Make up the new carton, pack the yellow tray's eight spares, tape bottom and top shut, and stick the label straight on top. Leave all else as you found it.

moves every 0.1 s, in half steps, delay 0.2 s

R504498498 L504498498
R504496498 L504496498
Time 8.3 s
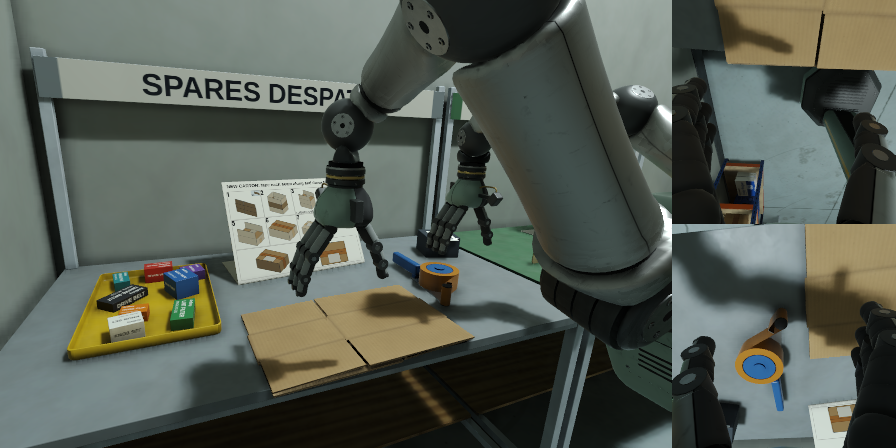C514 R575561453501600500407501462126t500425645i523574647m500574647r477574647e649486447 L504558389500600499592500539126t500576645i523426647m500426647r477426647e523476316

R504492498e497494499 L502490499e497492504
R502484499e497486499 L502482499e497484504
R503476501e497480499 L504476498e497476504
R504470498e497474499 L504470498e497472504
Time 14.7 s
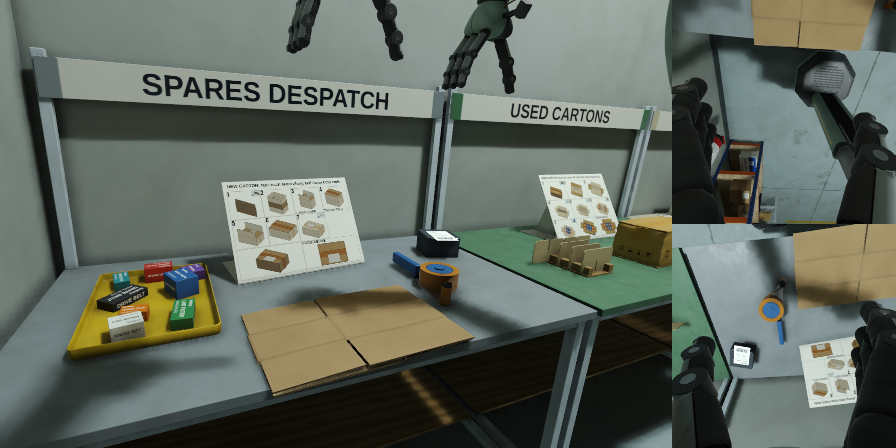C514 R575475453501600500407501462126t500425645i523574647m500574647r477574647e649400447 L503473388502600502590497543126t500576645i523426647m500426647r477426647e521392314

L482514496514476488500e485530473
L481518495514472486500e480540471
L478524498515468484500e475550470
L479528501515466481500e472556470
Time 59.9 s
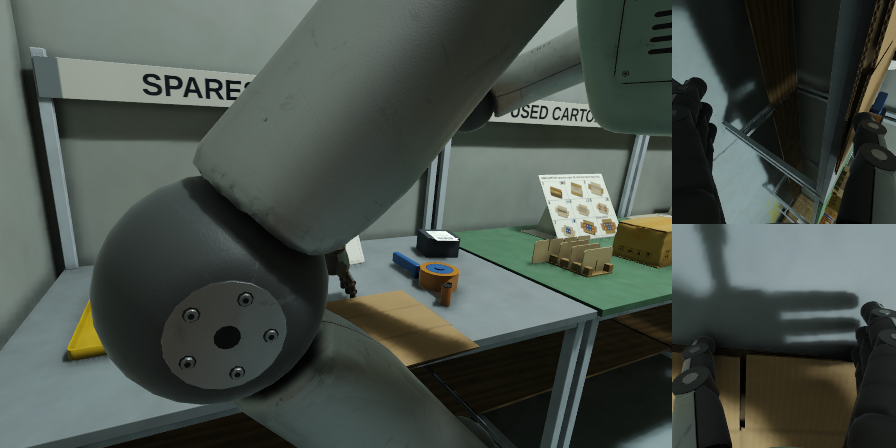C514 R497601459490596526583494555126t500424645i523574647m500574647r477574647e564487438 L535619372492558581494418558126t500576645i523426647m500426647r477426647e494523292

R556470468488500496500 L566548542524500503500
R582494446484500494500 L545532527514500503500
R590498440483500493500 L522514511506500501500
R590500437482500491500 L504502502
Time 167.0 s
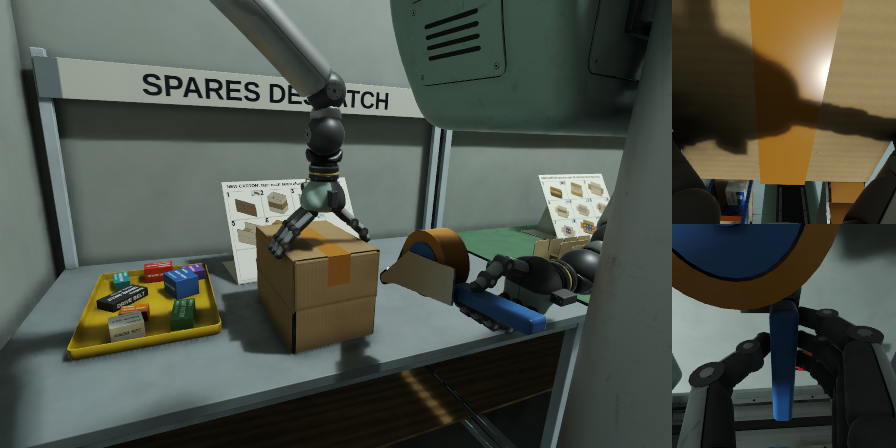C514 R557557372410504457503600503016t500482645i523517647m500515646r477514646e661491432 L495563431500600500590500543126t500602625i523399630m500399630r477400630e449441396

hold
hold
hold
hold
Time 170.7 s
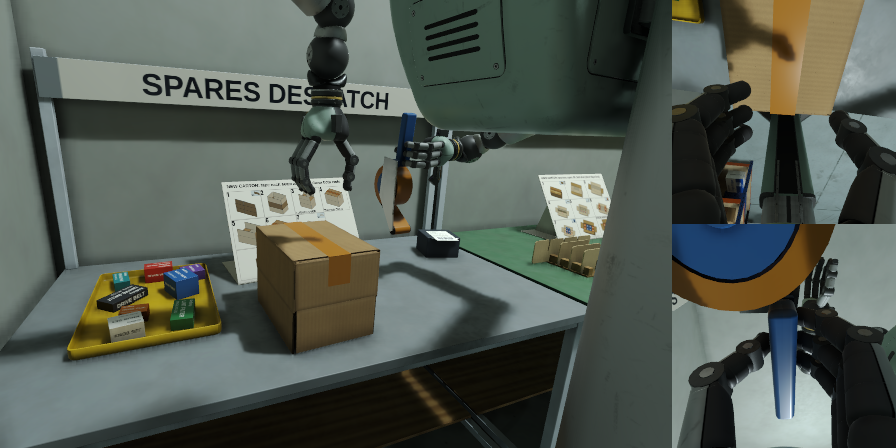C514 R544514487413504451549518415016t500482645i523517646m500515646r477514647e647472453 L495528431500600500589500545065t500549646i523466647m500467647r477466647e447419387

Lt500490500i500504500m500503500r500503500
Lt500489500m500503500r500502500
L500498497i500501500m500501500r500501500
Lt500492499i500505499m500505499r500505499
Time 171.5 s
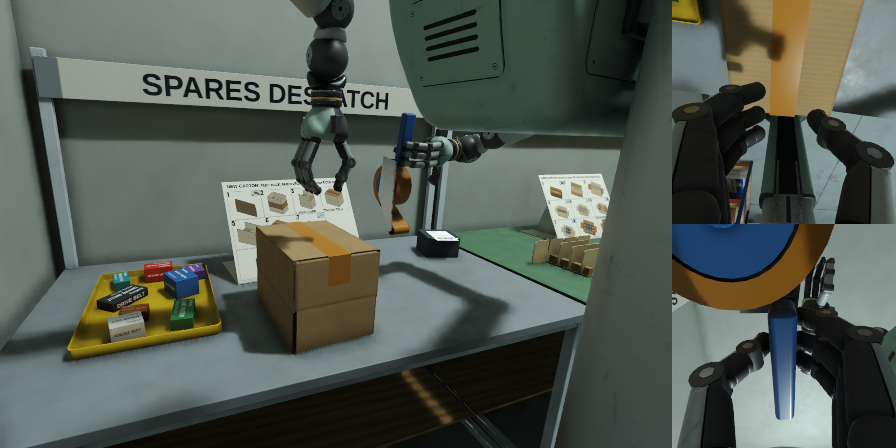C514 R543514487413504451549517414016t500482645i523516646m500515646r477514646e649471452 L495528432500600500589500545038t500531645i523475647m500475646r477476646e447419387

R545512483491556464500 Lt500498500i500499500m500499500r500499500
R543514487492558467500
R539516488490560471500
R535516490492560475500
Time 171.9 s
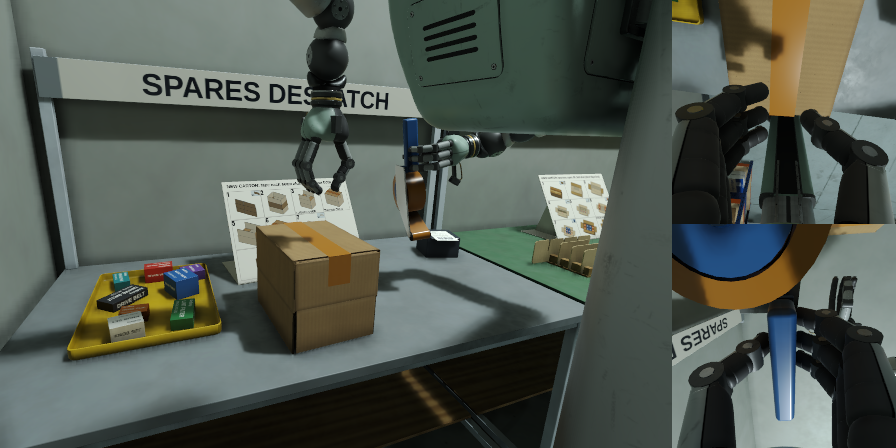C514 R552518485404525485516503401016t500482645i523516646m500515646r477514646e668463436 L495528432500600500589500545029t500524644i523477646m500477646r477477646e447419387

R535516490492562478500
R536516489493564481500
R537516487494564482500
R536516489496564483500
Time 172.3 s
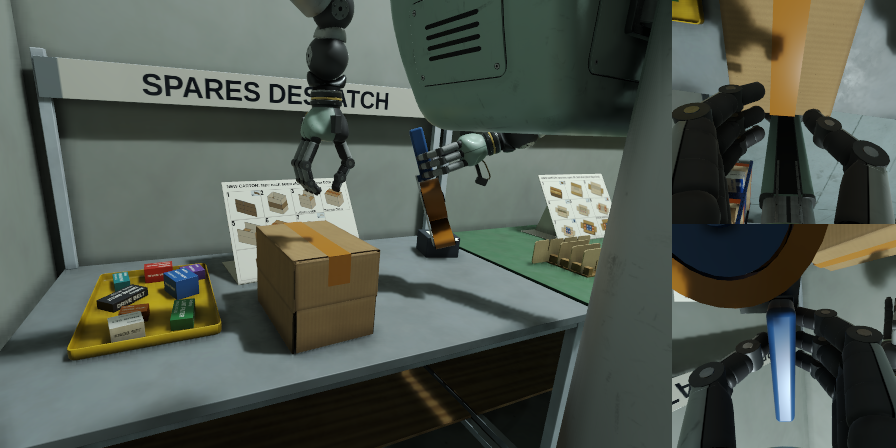C514 R560523485413543526470498405016t500481645i523516646m500515646r477514646e677454424 L495528432500600500589500546035t500527645i523474647m500474646r477475646e447419387

R535518490498566487500
R530522489501564490500
R523526491502560491500m500483493r500490497
R519534493502552494500
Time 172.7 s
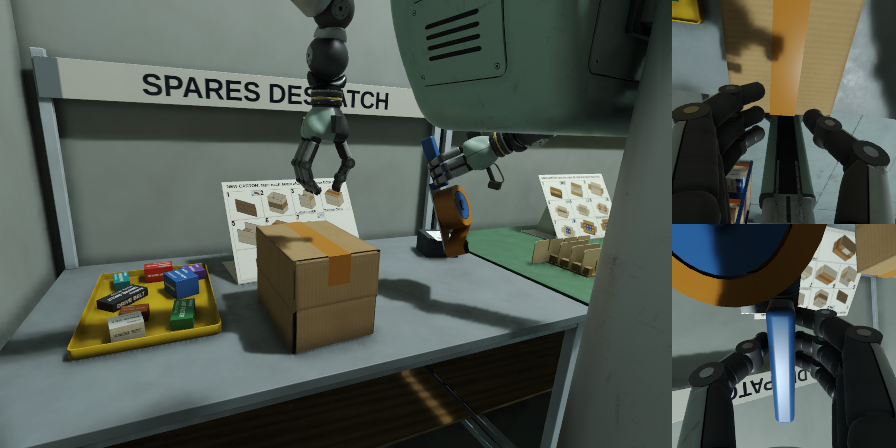C514 R568527484440551561429501430016t500481645i523516646m500515646r477514646e677455424 L495528432500600500589500545035t500527645i523474647m500474646r477475646e447419387

R516552493501534496500e457568550
R515572494501518496500e461566537
R507582498e463564529
R500594497497502497500
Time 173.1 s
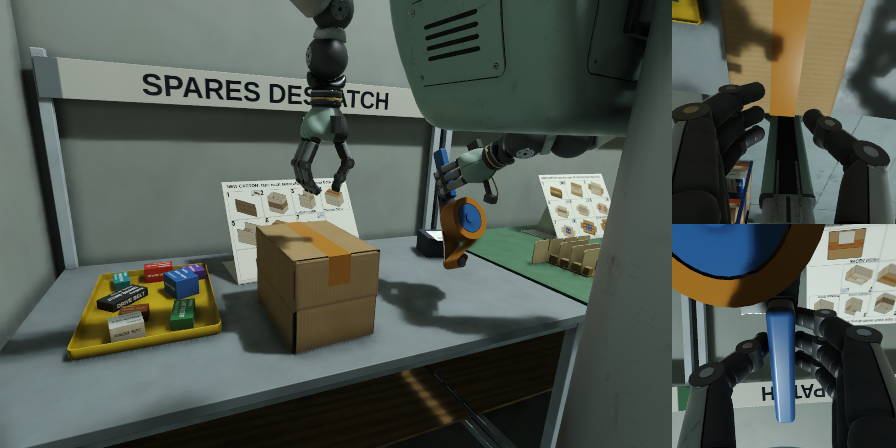C514 R573537483464553577410504456016t500481645i523516646m500515646r477514646e670468433 L495528432500600500589500545035t500527645i523474647m500474646r477475646e447419387

R487582515488500495500
R480574530479500490500
R477552536476500488500
R482536534473500488500
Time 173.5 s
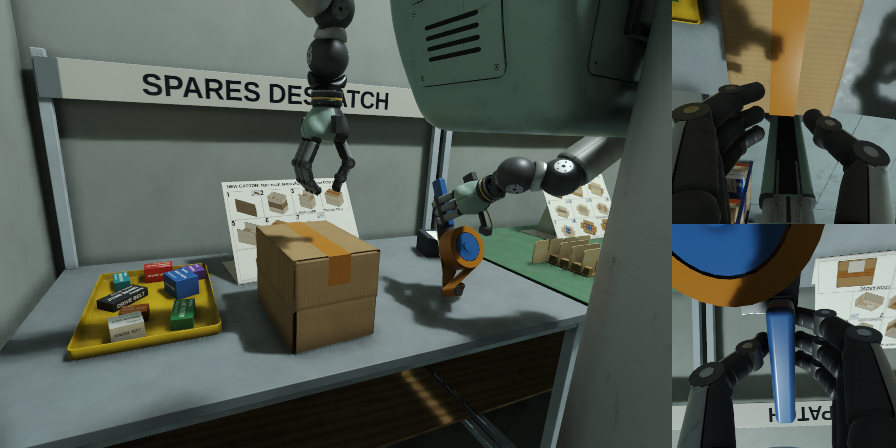C514 R572557486467557575410504457016t500481645i523516646m500515646r477514646e664476438 L495528432500600500589500545035t500527645i523474647m500474646r477475646e447419387

R486528532472500487500
R486534535470498485500e455498541
R482548543465498483500e431508554
R479560550459500481500e409518561
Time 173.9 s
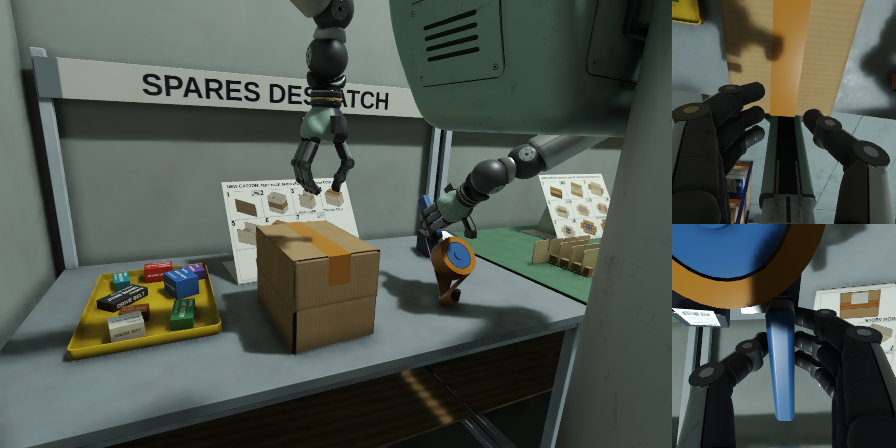C514 R568566495473573562410503457016t500481645i523515646m500515646r477514646e657475444 L495528432500600500589500545035t500527645i523474647m500474646r477475646e447419387

R477568549456500478500
R480574546454500477500i500482492
R484568534457500479500
R489558522463498482500
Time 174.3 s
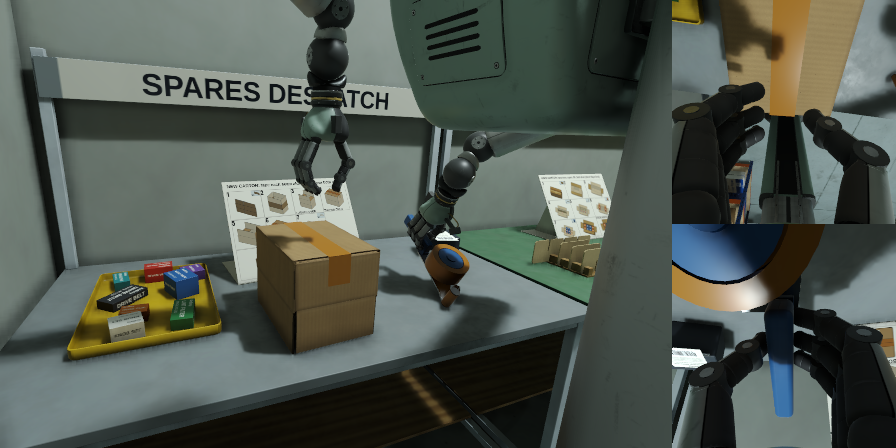C514 R564581506484592536410501456016t500481645i523515645m500514646r477514646e635480456 L495528432500600500589500545035t500527645i523474647m500474646r477475646e447419387

R493548518470498485500
R495536512481500489500
R498528506486500491500
R499524504489500491500
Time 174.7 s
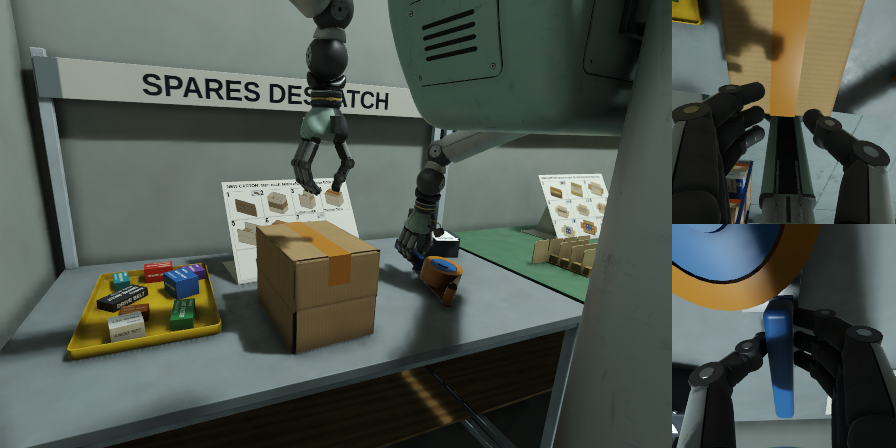C514 R562594511495599509411499455016t500481645i523515645m500514646r477514646e612486461 L495528432500600500589500545035t500527645i523474647m500474646r477475646e447419387

R497518503491500492500
hold
hold
Rt500529485i500483493m500484493r500489495
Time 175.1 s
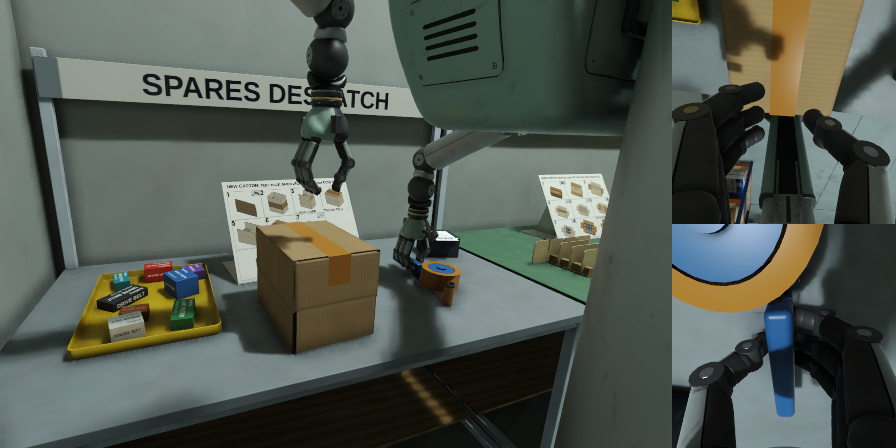C514 R561599512500600500410500456016t500481645i523515645m500514646r477514647e599488461 L495528432500600500589500545035t500527645i523474647m500474646r477475646e447419387

R503498497
hold
Rt500526488i500484494m500485494r500490496
Rt500512496i500493498m500493498r500495499
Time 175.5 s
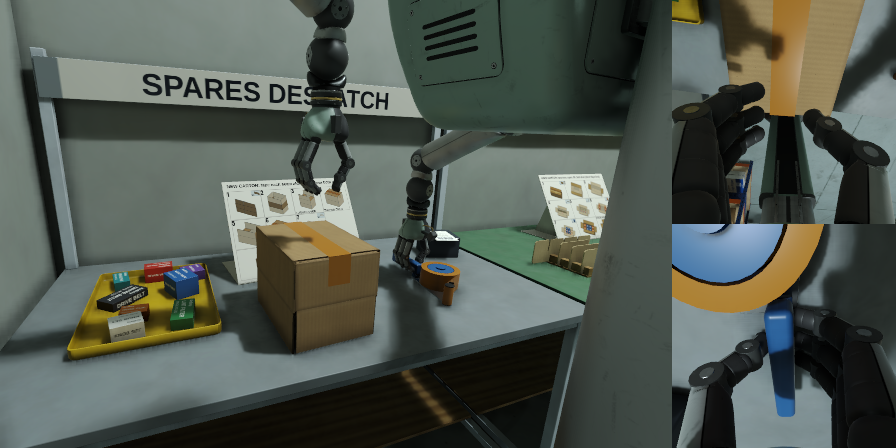C514 R561599512500600500410500456016t500481645i523515645m500514646r477514647e599488461 L495528432500600500589500545035t500527645i523474647m500474646r477475646e447419387

Rt500499500i500499500m500499500r500499500
Ri500500499m500500499r500501500
Rt500499500i500500499m500500499
Ri500501499m500501499r500501499
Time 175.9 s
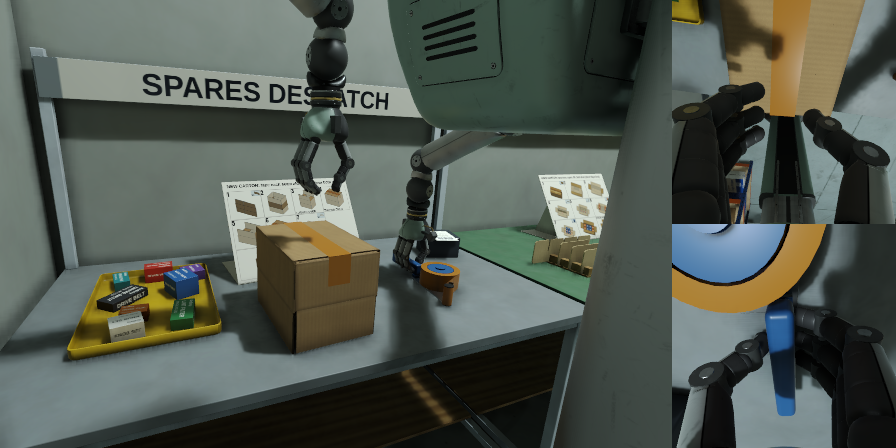C514 R561599512500600500410500455019t500479646i523516646m500515647r477515647e599488461 L495528432500600500589500545035t500527645i523474647m500474646r477475646e447419387

Rt500499500i500501500m500502500r500502500
Rt500495499i500506500m500507500r500506499
Rt500491499i500510501m500510501r500511500
Rt500493499
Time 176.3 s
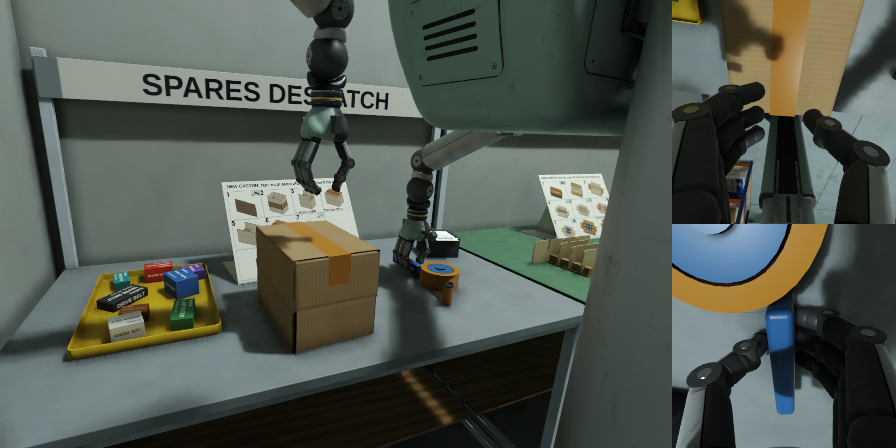C514 R561599512500600501411500455022t500478646i523518645m500517646r477517647e600488461 L495528432500600500589500545035t500527645i523474647m500474646r477475646e447419387

Rt500496500i500505501
Rt500499500
R500496497
R500468497
